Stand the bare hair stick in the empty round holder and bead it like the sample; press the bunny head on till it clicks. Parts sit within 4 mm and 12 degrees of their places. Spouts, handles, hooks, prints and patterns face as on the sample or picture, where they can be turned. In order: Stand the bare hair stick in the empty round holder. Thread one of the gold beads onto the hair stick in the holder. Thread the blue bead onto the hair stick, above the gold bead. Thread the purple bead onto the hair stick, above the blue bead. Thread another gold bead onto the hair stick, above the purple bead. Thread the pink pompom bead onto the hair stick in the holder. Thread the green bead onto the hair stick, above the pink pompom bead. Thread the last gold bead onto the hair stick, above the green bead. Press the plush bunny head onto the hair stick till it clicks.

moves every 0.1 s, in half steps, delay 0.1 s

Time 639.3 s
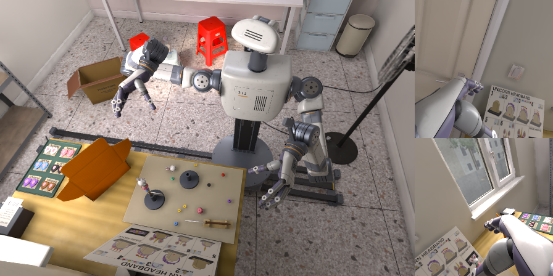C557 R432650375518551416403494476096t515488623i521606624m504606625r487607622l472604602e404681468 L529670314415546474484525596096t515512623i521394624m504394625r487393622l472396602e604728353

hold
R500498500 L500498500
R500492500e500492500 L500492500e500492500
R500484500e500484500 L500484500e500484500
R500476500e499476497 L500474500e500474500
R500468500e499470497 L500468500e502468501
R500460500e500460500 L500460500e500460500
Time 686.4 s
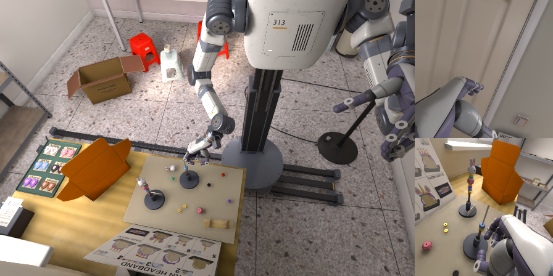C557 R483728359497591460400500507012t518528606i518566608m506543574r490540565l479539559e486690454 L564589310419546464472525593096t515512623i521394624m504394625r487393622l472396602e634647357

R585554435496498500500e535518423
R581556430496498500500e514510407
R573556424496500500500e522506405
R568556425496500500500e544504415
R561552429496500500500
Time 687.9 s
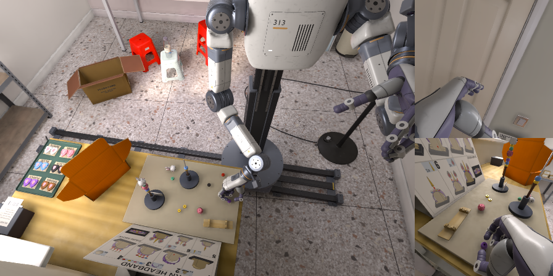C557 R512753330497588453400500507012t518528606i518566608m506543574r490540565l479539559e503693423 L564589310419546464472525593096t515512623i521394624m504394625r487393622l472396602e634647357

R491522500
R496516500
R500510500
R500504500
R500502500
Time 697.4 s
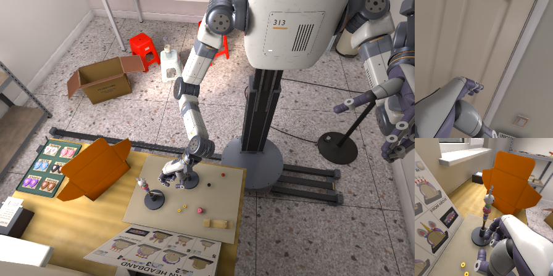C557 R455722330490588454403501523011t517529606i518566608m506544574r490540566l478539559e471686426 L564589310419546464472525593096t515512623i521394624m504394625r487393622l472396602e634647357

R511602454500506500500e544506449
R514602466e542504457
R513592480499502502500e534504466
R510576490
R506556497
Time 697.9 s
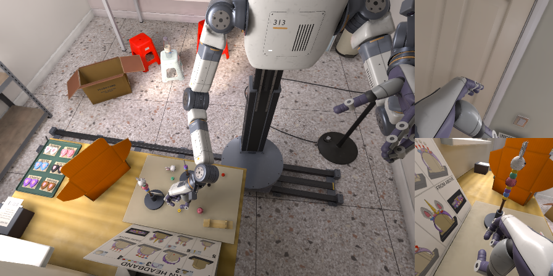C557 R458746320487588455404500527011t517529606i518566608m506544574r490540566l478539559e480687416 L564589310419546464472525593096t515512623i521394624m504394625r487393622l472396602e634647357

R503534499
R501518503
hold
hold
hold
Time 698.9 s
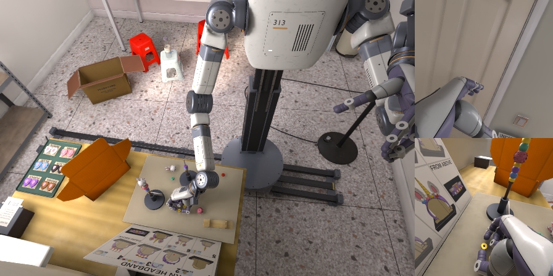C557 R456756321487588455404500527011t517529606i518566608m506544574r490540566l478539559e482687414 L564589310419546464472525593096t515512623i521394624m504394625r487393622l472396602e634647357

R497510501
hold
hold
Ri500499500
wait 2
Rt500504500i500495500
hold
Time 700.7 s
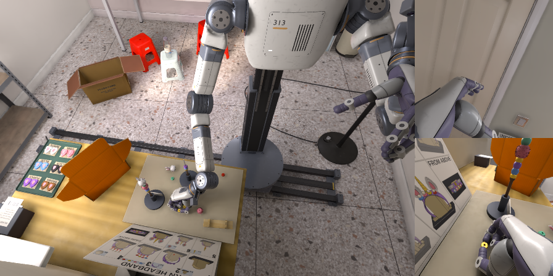C557 R456756321487588455404500527003t518534606i518558608m506544571r490540563l479540557e482687414 L564589310419546464472525593096t515512623i521394624m504394625r487393622l472396602e634647357

R498444508503496499500m500500497l500500498
R495424513503494499500r500501498e463498535
R494410524503492499500i500498498e454494543
R494398531501490498500
R498392538501488498500t500502499
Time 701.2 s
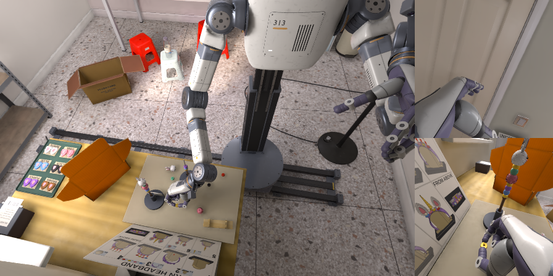C557 R456739324490589456403500523003t518533606i519558608m507544568r490541560l479540555e473686423 L564589310419546464472525593096t515512623i521394624m504394625r487393622l472396602e634647357

R501392544501488498500t500503499i501496499
R507396549500488500500t500504498m500500499l500501499e456486551
R511402556497488501500i501495498m500500498r499501499e458484552
R518410564497490501500r499501498l500501498e463484555
R525418575497492501500m500501498e470484559
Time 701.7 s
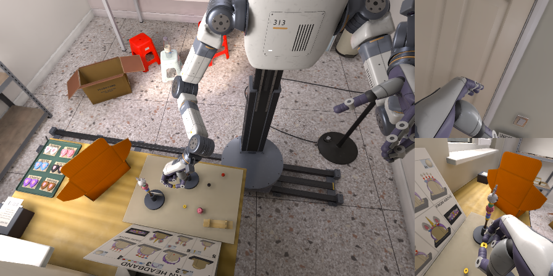C557 R458711338495589454401501512003t518533606i519558608m507544566r490542559l478541553e463683436 L564589310419546464472525593096t515512623i521394624m504394625r487393622l472396602e634647357

R531436578497494501500
R531456576499494502500
R529480564
R523500546500496500500
R515514526
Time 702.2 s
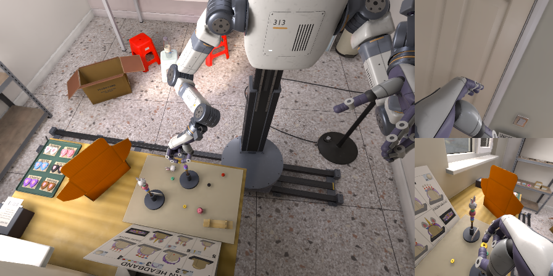C557 R464702354496588453400500508003t518534606i519558608m507545565r490542558l478541552e461681450 L564589310419546464472525593096t515512623i521394624m504394625r487393622l472396602e634647357

R505516512t500503499i500497498
R501514503m500499502r500500501l500499501
R500512500e496498500
Rm500499502r500500502l501499502
Rm500500502
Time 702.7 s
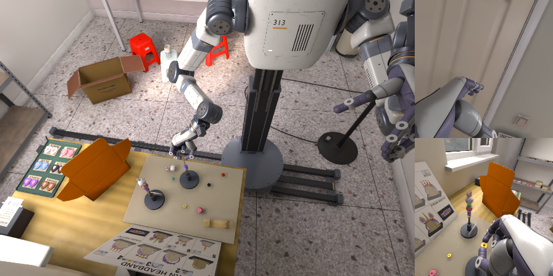C557 R466705356497588453400500507003t518533607i518558608m507544566r490542559l478540553e461680452 L564589310419546464472525593096t515512623i521394624m504394625r487393622l472396602e634647357

hold
hold
R500502500
R500504500
R500508500
R500510500
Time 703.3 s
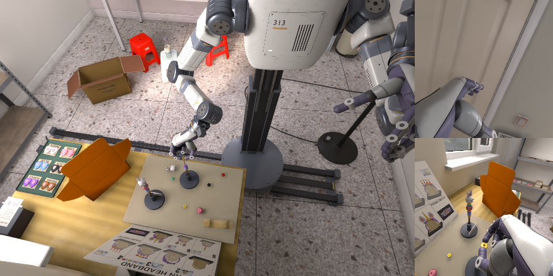C557 R466705356497588453400500507003t518533607i518558608m507544568r490542560l479540555e461680452 L564589310419546464472525593096t515512623i521394624m504394625r487393622l472396602e634647357

R500510500
R500508500
R500508500
R500510500
R500510500
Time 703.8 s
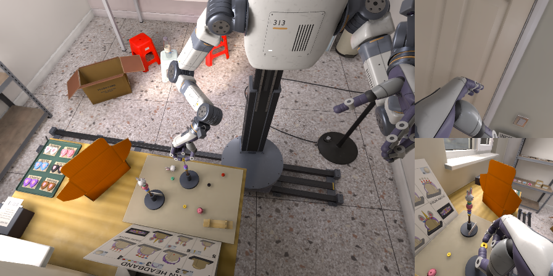C557 R466708356497588453400500507003t518533607i518558608m507544568r490542560l479540555e461681453 L564589310419546464472525593096t515512623i521394624m504394625r487393622l472396602e634647357

R500510500
R500508500
hold
hold
hold
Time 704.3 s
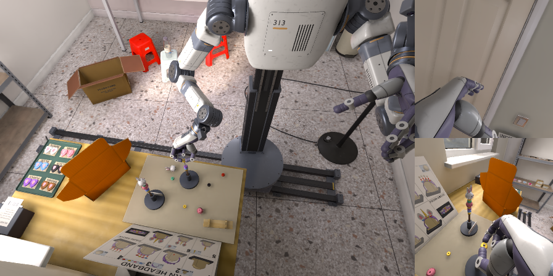C557 R466710356497588453400500507003t518533607i518558608m507544568r490542560l479540555e462681453 L564589310419546464472525593096t515512623i521394624m504394625r487393622l472396602e634647357

R500508500
R500518500
R500530500
R500534500
R500534500e503500504
R500532500e501498503
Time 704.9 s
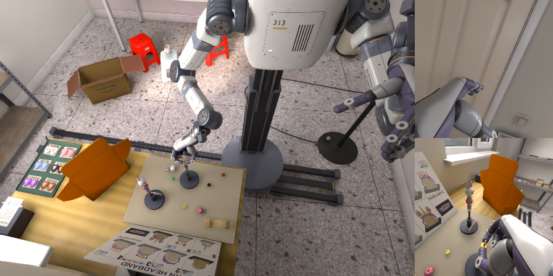C557 R466715356497588453400500507003t518533607i518558608m507544568r490542560l479540555e463681455 L564589310419546464472525593096t515512623i521394624m504394625r487393622l472396602e634647357

R500526500
R500518500
R500510500
hold
hold
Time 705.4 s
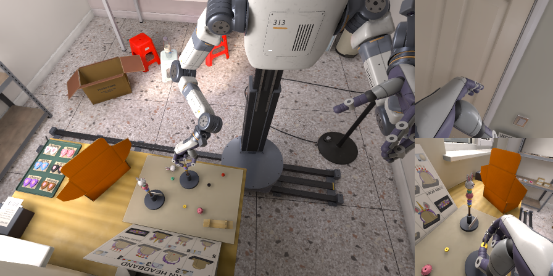C557 R466720356497588453400500507003t518533607i518558608m507544568r490542560l479540555e464681455 L564589310419546464472525593096t515512623i521394624m504394625r487393622l472396602e634647357

hold
hold
hold
hold
hold
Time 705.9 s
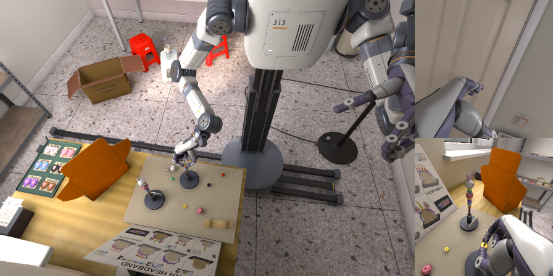C557 R466720356497588453400500507003t518533607i518558608m507544568r490542560l479540555e464681455 L564589310419546464472525593096t515512623i521394624m504394625r487393622l472396602e634647357

hold
hold
hold
Rt500501499i500498499
Rt500500499i500499500
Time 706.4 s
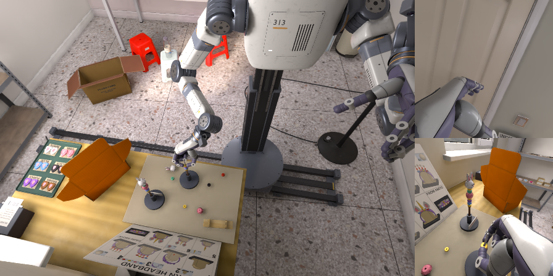C557 R466720356497588453400500507003t518533607i518558608m507544568r490542560l479540555e464681455 L564589310419546464472525593096t515512623i521394624m504394625r487393622l472396602e634647357

Rt500498500i500502500
Rt500495502i499504500
Rt499489500i499512499m500500502r500499501l500500501
Rt499492500r500499503l500499502
Rm500500505r500498503l500499503
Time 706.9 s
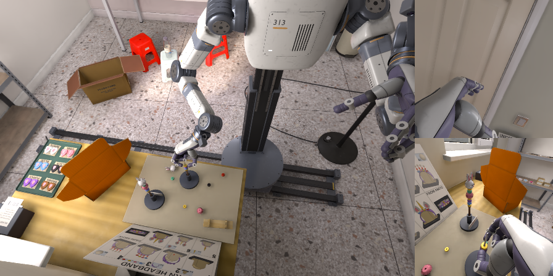C557 R466720356497588453400500507017t517524607i517568608m507544569r490541561l478540555e464681455 L564589310419546464472525593096t515512623i521394624m504394625r487393622l472396602e634647357

Rr500499503
R501500510r500500502
R507500529m500500502r500500502l501500502
R518500542r500500502
R533502540
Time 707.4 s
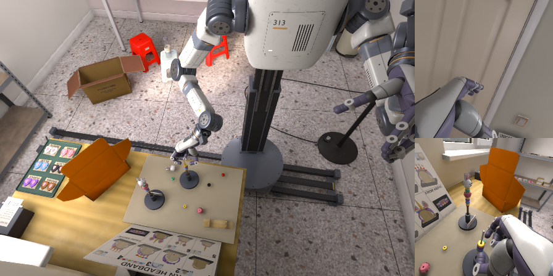C557 R467720361497588453400500507019t517523607i517570607m507544574r490540565l479539559e464680459 L564589310419546464472525593096t515512623i521394624m504394625r487393622l472396602e634647357

R550506525497502501500e525510513
R566512504e539524491
R572520476497502501500e551534469
R574532451496500500500e562540449
R563540430495500502500e559536434
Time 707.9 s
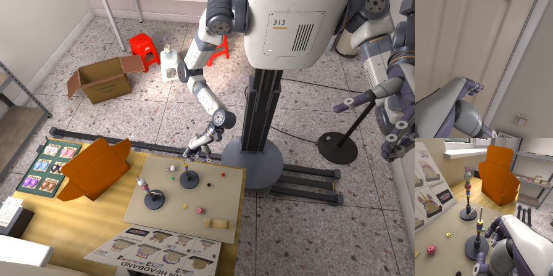C557 R482724359496587451400500508019t517523607i517570607m507544574r490540566l479539559e474686456 L564589310419546464472525593096t515512623i521394624m504394625r487393622l472396602e634647357

R546550416495500502500e550530425
R524554406496498500500e538520421
R505558403496498500500e530514420
R489556403496498500500e521506423
R478556406e514500424
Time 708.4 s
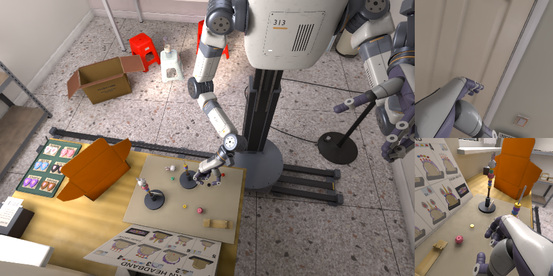C557 R488737337496585447400499507019t517523607i517570607m507544574r490540566l479539559e483691437 L564589310419546464472525593096t515512623i521394624m504394625r487393622l472396602e634647357

R470554413496500498500
R469550426
R472546446
R481538467
R491528484
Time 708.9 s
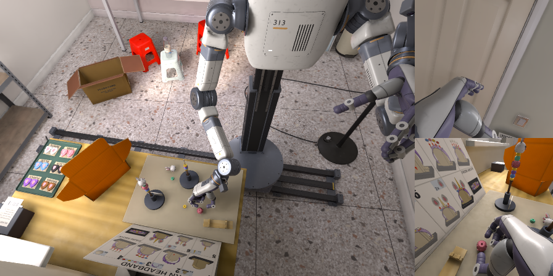C557 R481749320496584446400500507019t517523607i517570607m507544574r490540566l479539559e486690422 L564589310419546464472525593096t515512623i521394624m504394625r487393622l472396602e634647357

hold
R498502499
hold
hold
R493510501
R488520501
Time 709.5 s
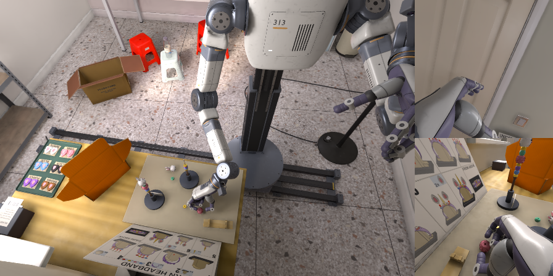C557 R481751319496584446400500507019t517523607i517570607m507544574r490540566l479539559e487690421 L564589310419546464472525593096t515512623i521394624m504394625r487393622l472396602e634647357

R487524502
R493522501
R496516500
R498510499
hold
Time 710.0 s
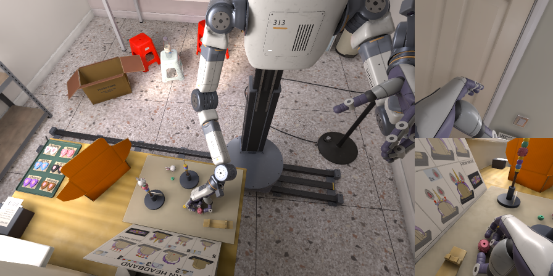C557 R479756319496584446400500507019t517523607i517570607m507544574r490540566l479539559e487690420 L564589310419546464472525593096t515512623i521394624m504394625r487393622l472396602e634647357

hold
hold
Rt500505499i500495500
R500502500
Rt500505500i500495500
R500500500i500495500
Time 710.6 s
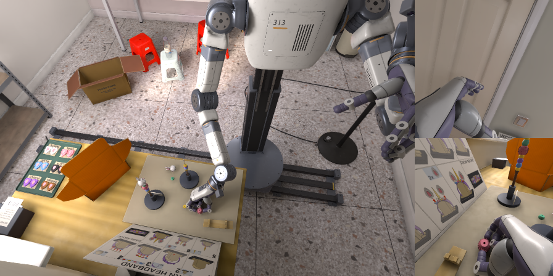C557 R479756320496584446400500507012t517528606i517566608m507544574r490540566l479539559e487690420 L564589310419546464472525593096t515512623i521394624m504394625r487393622l472396602e634647357

Ri500495500
Rt500498500i500499500
Rt500500499i500499499m500500499r500500499l500500499
Rt500502498i500498498m500500497r500500497l500500497
R500498500
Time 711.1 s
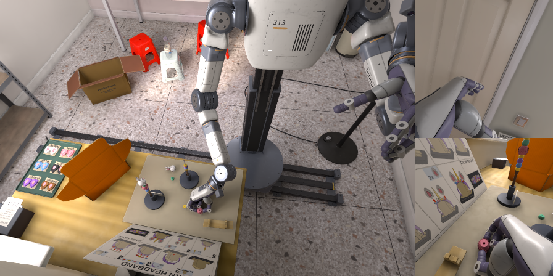C557 R479756320496584446400500507011t517528606i518563607m507544573r490540565l479539558e487690420 L564589310419546464472525593096t515512623i521394624m504394625r487393622l472396602e634647357

R500492500t501504499i501496499m500500497r500500497
R500478500m500500497r500500497l501501498
R501464503m500500497l501501498e485498510
R501444507498502499500m500500497r500500497l501501498e480498516
R501424514498504499500m500500497r500501497l500501498e479500523
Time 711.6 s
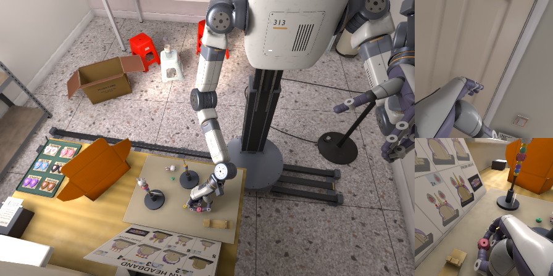C557 R479749320496584446400500507009t518530606i518563608m507544568r490540560l479540555e485690422 L564589310419546464472525593096t515512623i521394624m504394625r487393622l472396602e634647357

R501406523500504500500e479500530
R502396533501504498500m500500497l500501498e479500534
R500392541501504498500e476498535
R498392549i500495498m500501498r500501499e476498537
R492398557500502500500e472494539
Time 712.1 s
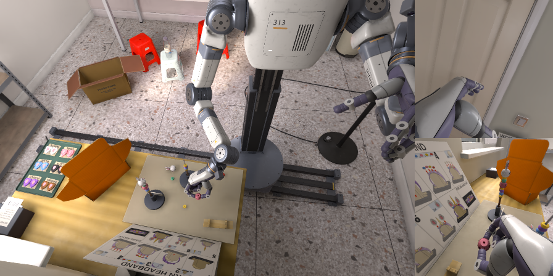C557 R479724329495584446401501511009t518530606i518563608m507544565r490541558l479541552e479690430 L564589310419546464472525593096t515512623i521394624m504394625r487393622l472396602e634647357

R486404563e468492542
R477410572499502502500e464488549
R467422578499504502500e461486554
R458438577499506502500e461482559
R455458574500506500500e463480560
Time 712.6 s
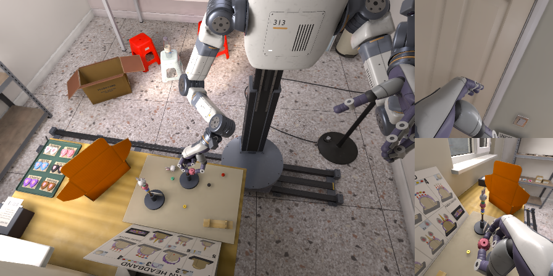C557 R473703347494584445401501513009t518530606i518563608m507545564r490542558l479541552e470687443 L564589310419546464472525593096t515512623i521394624m504394625r487393622l472396602e634647357

R459480559502506501500e470480554
R465500543502506501500
R478510524
R490516510
R499514502
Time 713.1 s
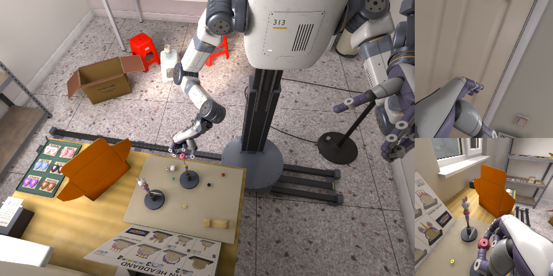C557 R466702356491584446401501516009t518530606i518563608m507545564r490542558l479541552e466683453 L564589310419546464472525593096t515512623i521394624m504394625r487393622l472396602e634647357

R500512500
R500508500500502500500
R500504500
hold
hold
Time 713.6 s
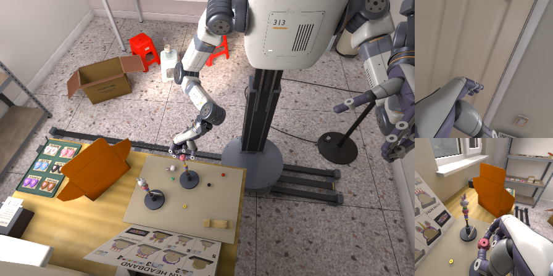C557 R466704356491584446402500517009t518530606i518563608m507545564r490542558l479541552e467683453 L564589310419546464472525593096t515512623i521394624m504394625r487393622l472396602e634647357

R500502500
R502504501
R502508501
R502510501
R502510501
R500510500
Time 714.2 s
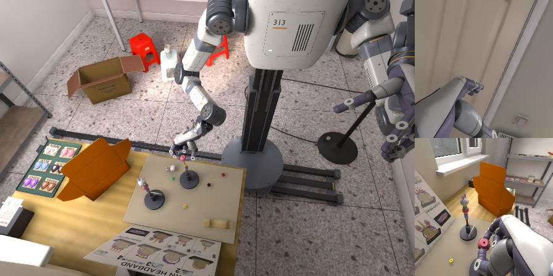C557 R466706357491584446402500517009t518530606i518563608m507545564r490542558l479541552e467684454 L564589310419546464472525593096t515512623i521394624m504394625r487393622l472396602e634647357

R500508500
R500510500
R500510500
R500510500
R500508500
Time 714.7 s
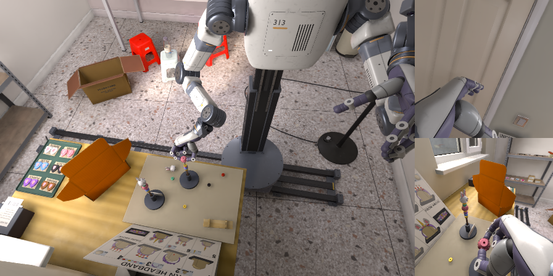C557 R466708357491584446402500517009t518530606i518563608m507545564r490542558l479541552e468684455 L564589310419546464472525593096t515512623i521394624m504394625r487393622l472396602e634647357

hold
Rt499502498
hold
hold
R498508499
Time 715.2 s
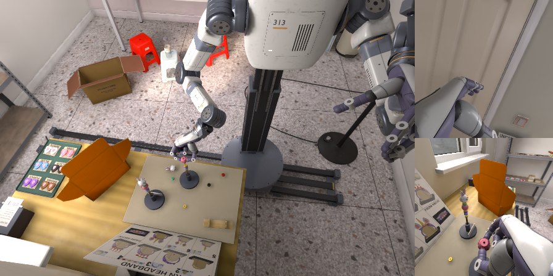C557 R466709357491584446402500517009t517530606i518563608m507545564r490542558l479541552e468684455 L564589310419546464472525593096t515512623i521394624m504394625r487393622l472396602e634647357

R498516499e495498502
R500524500
R500526500
R500528500
R498526499
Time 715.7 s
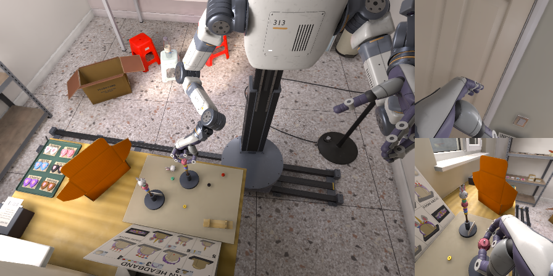C557 R466714356491584446402500518009t517530606i518563608m507545564r490542558l479541552e468684456 L564589310419546464472525593096t515512623i521394624m504394625r487393622l472396602e634647357

R500522500
R500516500
hold
hold
hold
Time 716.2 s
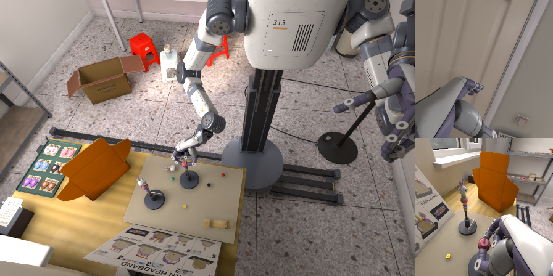C557 R466718356491584446402500517009t517530606i518563608m507545564r490542558l479541552e469684456 L564589310419546464472525593096t515512623i521394624m504394625r487393622l472396602e634647357

Rt500501500i501496499
Ri500499500
Rt500499500i500501500
Rt500498500i500502499
Rt500498500i500501499
hold
R499502502500498500500t500499499
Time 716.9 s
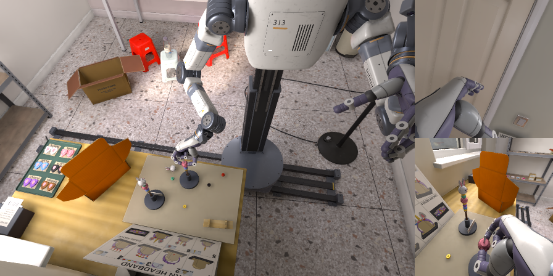C557 R466718356491584446402500517012t517528607i518565607m507545564r490542558l479541552e469684456 L564589310419546464472525593096t515512623i521394624m504394625r487393622l472396602e634647357

R500502509502496501500
R498504520506490501500t500501499i500501500m500499502r500499502l500499501
R495508522510484499500t500501500m500499505r500500503l500499504
R490514522513478498500m500499507r500499504l500499503e459470521
R485520515516474500500t500500501m500500506e451466514
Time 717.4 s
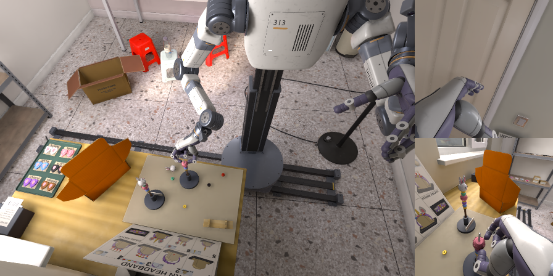C557 R465719360496587451400500508012t518528606i518566607m507544569r490541560l478540555e464680460 L564589310419546464472525593096t515512623i521394624m504394625r487393622l472396602e634647357

R480526512518470501500m500500505r500500502l500500502e447462510
R478530506518468501500r500500502
R477534505520466502500
R478534502519466503500r500500502l500500502
R477536501518466505500r500500502
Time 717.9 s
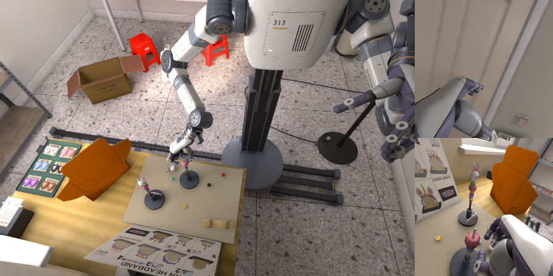C557 R460727363507594465402499480012t518528607i518566607m507544574r490541563l478540557e452671462 L564589310419546464472525593096t515512623i521394624m504394625r487393622l472396602e634647357

R478536499518466505500m500500501
R476538498518466505500r500500502l501500501
R475538496517466507500e463468480
R475540496516466509500e467470477
R476538494514466508500l500499501
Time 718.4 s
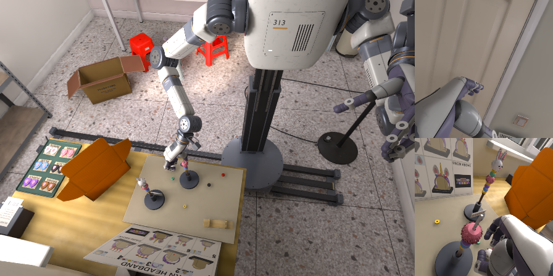C557 R455737363509598482412499453012t518528607i518566607m507543574r490541566l479540559e443664457 L564589310419546464472525593096t515512623i521394624m504394625r487393622l472396602e634647357

R476540494516466509500
R475540491515466510500
R477540492514468512500
R482536490510472510500
R487532491509476509500
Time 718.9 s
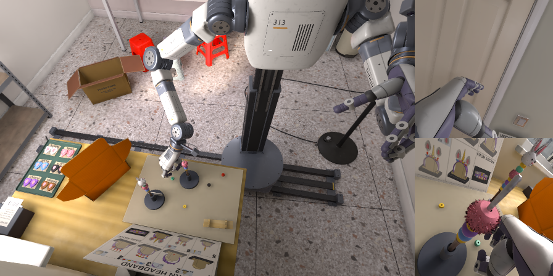C557 R449747361504600496428500430012t518528607i518566607m507543574r490541566l479539560e440661452 L564589310419546464472525593096t515512623i521394624m504394625r487393622l472396602e634647357

R490530493508480507500
R493526496506486506500
R496516498
hold
hold
